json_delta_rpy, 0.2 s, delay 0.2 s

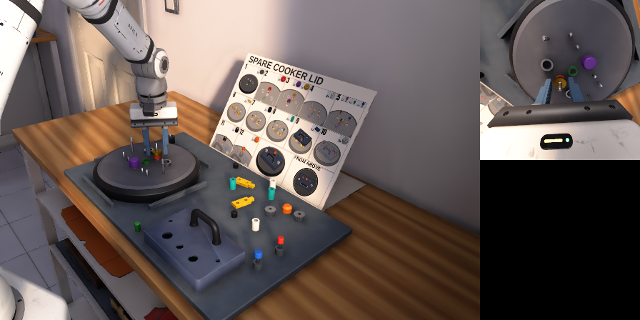R 614 71 77, 0 0 -100, -60 80 0, 32. Base. Camera -113 -517 557, 79 38 -48, 45 -89 3

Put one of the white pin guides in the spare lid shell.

{"arm": {"position": {"x": -0.9, "y": -2.9, "z": 17.9}}}
